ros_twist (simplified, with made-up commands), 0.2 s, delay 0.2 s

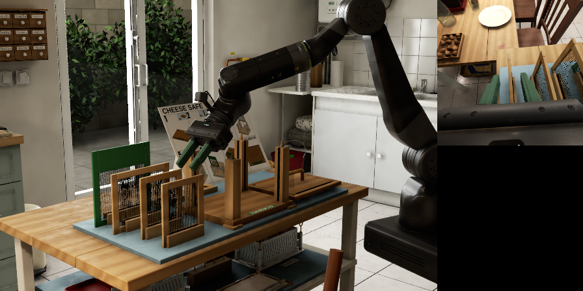R 254 627 205, -22 73 -64, 96 29 0, 36. Base. Camera -988 1237 535, 85 -48 -20, -49 -87 0

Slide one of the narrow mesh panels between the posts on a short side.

twist: {linear: {x: -0.029, y: 0.099, z: -0.086}, angular: {x: 0.00, y: 0.00, z: 0.00}}
gripper: {position: 0.036}
cmd_vel: {linear: {x: 0.000, y: 0.000}, angular: {z: 0.00}}
